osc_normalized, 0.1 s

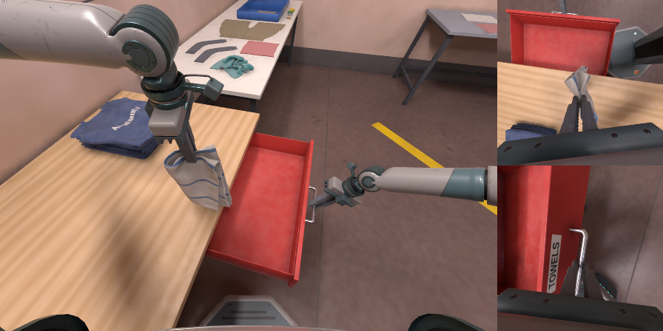R 536 -271 698, 13 46 -88, -23 -85 -48, 14. L 467 138 1072, 10 0 -99, -99 0 -10, 8. Base. Head 0 50. Camera 133 -1 1435, 64 0 -77, 0 -100 0

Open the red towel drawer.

[-0.004, -0.014, 0.003, 0.000, 0.000, 0.000, 0.99, 0.000, 0.000, 0.000, 0.000, 0.000, 0.000, 0.94, 0.000, 0.000, 0.000, 0.000, 0.000]
